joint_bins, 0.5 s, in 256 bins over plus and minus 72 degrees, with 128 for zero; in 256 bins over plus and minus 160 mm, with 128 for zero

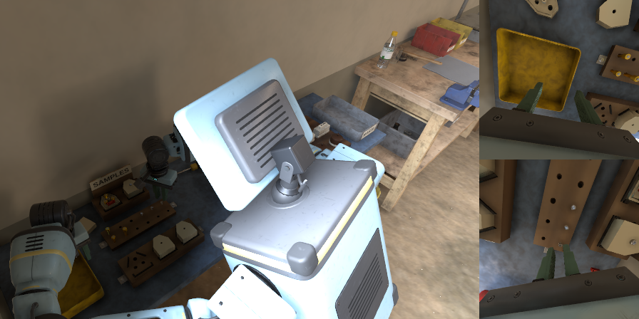R joints 118 6 -92 70 92 -88 -46, 562 7 61, -1 0 -100, 94 33 -1, 17. L joints 128 56 -100 94 -84 89 -153, 537 348 97, -1 0 -100, -18 -98 0, 62. Torso joints 390. Base. Camera -72 498 973, 40 -61 -68, -79 -61 7

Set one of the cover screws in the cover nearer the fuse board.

126 128 127 127 127 129 128 39 128 128 128 128 128 128 128 144 128 128 128 128
